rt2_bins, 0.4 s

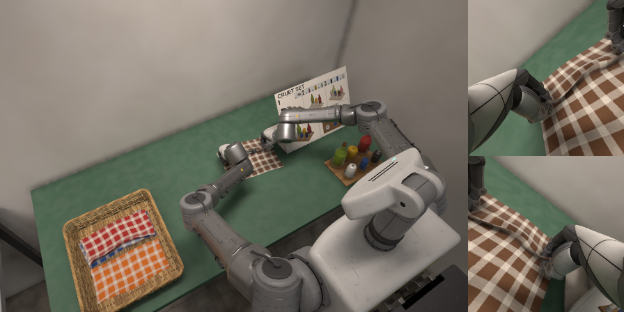R 738 -209 16, 1 0 -100, 100 -9 1, 1, tips 18 46 130, 24 62 133, 7 65 134, -12 64 131. L 756 -9 16, 1 0 -100, -100 9 -1, 0, tips 18 -46 131, 25 -61 134, 7 -64 134, -11 -63 132. Base. Camera -33 403 1165, 55 -30 -78, -50 -87 -1

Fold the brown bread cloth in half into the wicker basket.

0 127 128 128 127 127 128 255 128 130 128 128 126 128 128 127 128 128 127 128 127 128 128 128 128 128 255 128 127 128 128 129 128 128 129 128 128 129 128 128 128 128
